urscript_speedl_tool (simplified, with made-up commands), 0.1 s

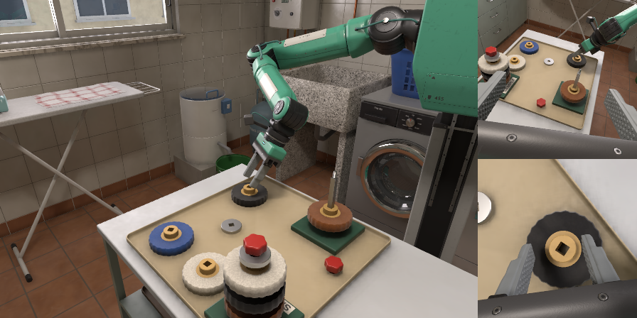R 30 464 821, -50 86 -13, -25 0 97, 53. L 407 142 438, -79 36 50, 54 4 84, 110. Base. Camera 533, 0 44 90, 100 1 0

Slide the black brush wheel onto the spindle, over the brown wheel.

right: speedl(in_tool([0.001, 0.012, 0.017, -0.01, -0.02, 0.03]), a=5)
right: rq_move(132)
left: speedl(in_tool([0.000, 0.000, 0.000, 0.00, 0.00, 0.00]), a=5)
left: rq_move(0)
set_base([0.000, 0.000, 0.00])
